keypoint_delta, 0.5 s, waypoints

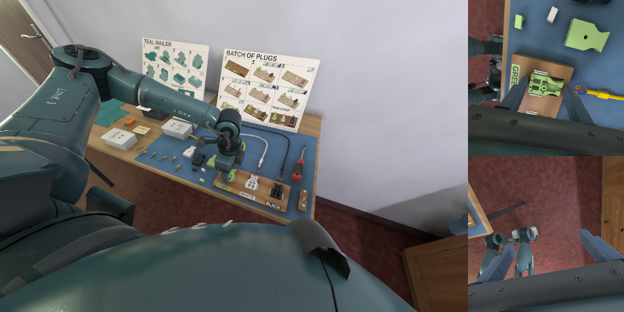R 439 279 62, 0 100 0, 92 0 -39, 110. L -15 449 320, -1 100 1, 38 0 92, 60. Base. Head 23 49. Camera 480, 0 75 66, 100 0 0

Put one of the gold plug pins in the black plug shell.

R500500500 L463461511490500502508500496 E500500
